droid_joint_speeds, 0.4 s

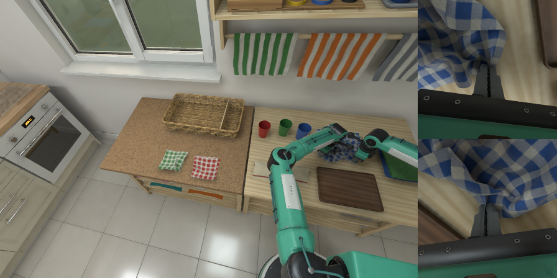R joints 82 21 -94 69 84 -81 -13, 710 -120 13, 1 0 -100, 88 -48 1, 2. L joints 82 12 -95 61 87 -80 -72, 719 48 13, 0 0 -100, -85 52 0, 2. Torso joints 541. Base. Camera 21 436 1038, 55 23 -80, 23 -97 -11

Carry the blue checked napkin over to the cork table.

[0.01, 0.02, 0.01, 0.02, 0.00, -0.01, -0.03, 0.97, 0.01, 0.01, 0.00, 0.02, 0.00, 0.00, 0.03, 0.97, 0.000, 0.000, 0.000, 0.000]
